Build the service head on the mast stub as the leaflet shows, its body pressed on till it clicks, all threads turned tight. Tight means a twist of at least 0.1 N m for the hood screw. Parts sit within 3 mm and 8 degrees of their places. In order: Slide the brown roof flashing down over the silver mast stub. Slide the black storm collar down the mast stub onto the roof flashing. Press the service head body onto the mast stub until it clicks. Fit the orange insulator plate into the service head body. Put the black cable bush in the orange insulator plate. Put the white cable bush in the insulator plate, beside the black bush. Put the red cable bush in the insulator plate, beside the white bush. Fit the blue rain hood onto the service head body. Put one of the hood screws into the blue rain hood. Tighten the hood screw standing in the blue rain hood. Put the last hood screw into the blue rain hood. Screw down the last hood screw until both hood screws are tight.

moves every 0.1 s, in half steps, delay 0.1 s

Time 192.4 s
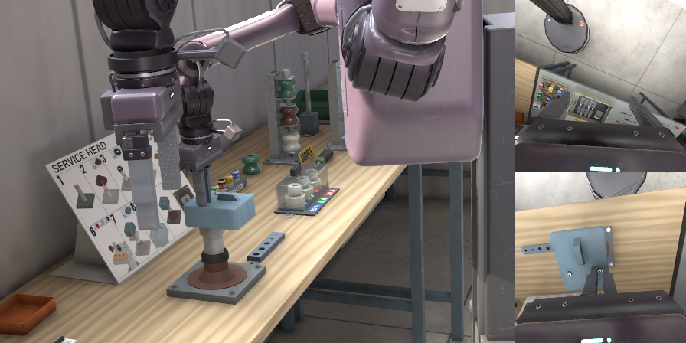C517 R462644662500600500446500416009e526554691 L467574461500600500490500401110e542496453

R502498499500544500500
R502498499500512500500
hold
hold
R502498499500502500510
hold
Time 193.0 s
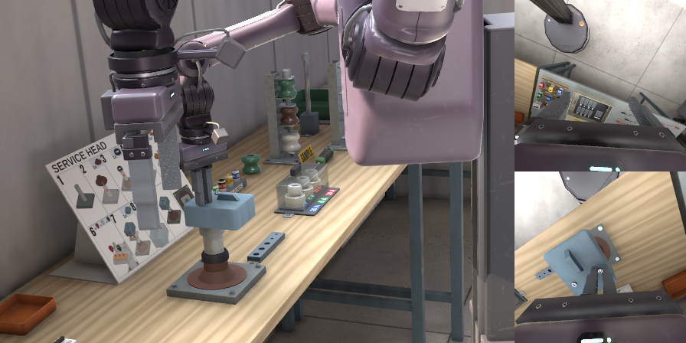C517 R462644662500600500424500435008e526554691 L468574461500600500490500401110e542496453

hold
hold
hold
hold
R502492499500486500500
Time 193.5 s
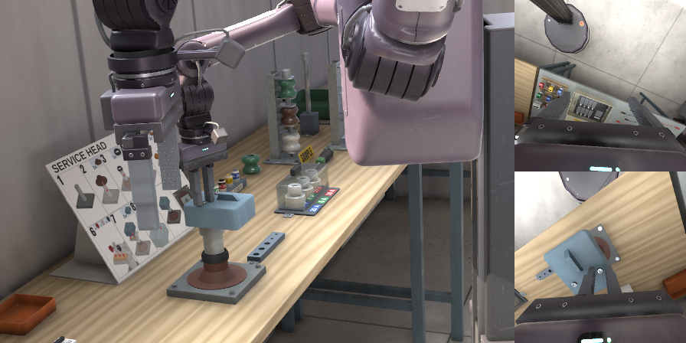C517 R462644662500600500423500436018e526554691 L467574461500600500490500401110e542496453

R503476501500460500500
R504466505500436500500
R509466514500420500500
R516474526500410500500
R520488539500408500500
